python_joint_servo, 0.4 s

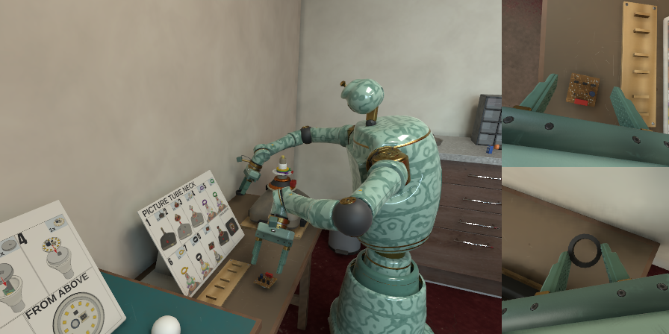R joints 95 49 -94 92 -129 64 15, 651 -253 68, 44 14 -89, 30 -95 0, 46. L joints 92 64 -95 122 91 -118 -14, 484 375 72, 22 45 -86, 90 -43 1, 80. Torso joints 198. Base. Camera 431 1243 665, 11 -95 -30, -99 -12 0
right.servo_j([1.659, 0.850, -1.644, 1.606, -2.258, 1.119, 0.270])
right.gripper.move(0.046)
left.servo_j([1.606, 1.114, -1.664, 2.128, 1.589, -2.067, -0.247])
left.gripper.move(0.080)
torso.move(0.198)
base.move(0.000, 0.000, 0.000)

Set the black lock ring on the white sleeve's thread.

right.servo_j([1.865, 0.932, -1.635, 1.791, -2.076, 1.271, 0.017])
right.gripper.move(0.036)
left.servo_j([1.604, 1.114, -1.665, 2.128, 1.587, -2.065, -0.248])
